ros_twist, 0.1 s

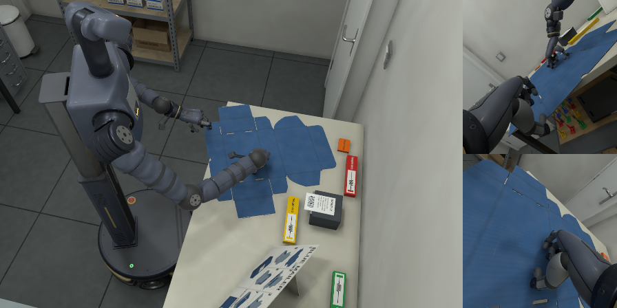R 564 -46 -2, 2 0 -100, 35 94 0, 27, tips 15 18 106, 16 77 107, 6 44 75, -10 40 66, -21 39 59. L 360 141 42, 47 -10 -88, -81 33 -48, 28, tips 16 -17 107, 16 -76 107, 6 -44 74, -10 -40 67, -21 -40 59. Base. Camera 304 -999 1437, 9 58 -81, 99 -14 1

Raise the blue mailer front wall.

right_twist: {linear: {x: 0.013, y: 0.126, z: -0.002}, angular: {x: 0.00, y: 0.00, z: 0.00}}
right_gripper: {position: 0.029}
right_thumb: {thumb_x: 0.000, thumb_y: 0.000, thumb_z: 0.000}
right_index: {index_x: -0.010, index_y: -0.004, index_z: 0.011}
right_middle: {middle_x: 0.000, middle_y: 0.000, middle_z: 0.000}
right_ring: {ring_x: 0.000, ring_y: 0.000, ring_z: 0.000}
right_little: {little_x: 0.000, little_y: 0.000, little_z: 0.000}
left_twist: {linear: {x: -0.004, y: 0.008, z: -0.001}, angular: {x: 0.00, y: 0.00, z: 0.00}}
left_gripper: {position: 0.028}
left_thumb: {thumb_x: 0.000, thumb_y: 0.000, thumb_z: 0.000}
left_index: {index_x: 0.000, index_y: 0.000, index_z: 0.000}
left_middle: {middle_x: 0.000, middle_y: 0.000, middle_z: 0.000}
left_ring: {ring_x: 0.000, ring_y: 0.000, ring_z: 0.000}
left_little: {little_x: 0.000, little_y: 0.000, little_z: 0.000}
cmd_vel: {linear: {x: 0.000, y: 0.000}, angular: {z: 0.00}}
